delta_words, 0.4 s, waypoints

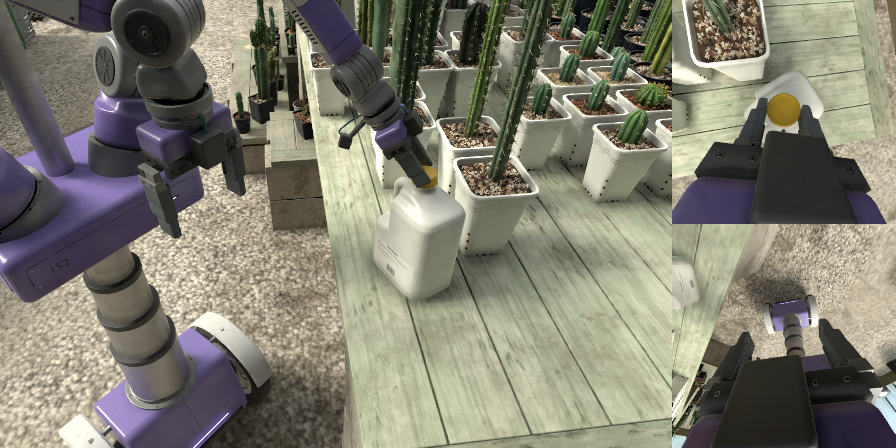R -165 375 463, 0 100 0, -62 0 -78, 94. L 163 517 735, 57 81 -12, -20 0 -98, 46. Camera 793, 0 66 75, 100 0 0

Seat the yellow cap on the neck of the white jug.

R right 0 L right 0 tipaway 0 open 18
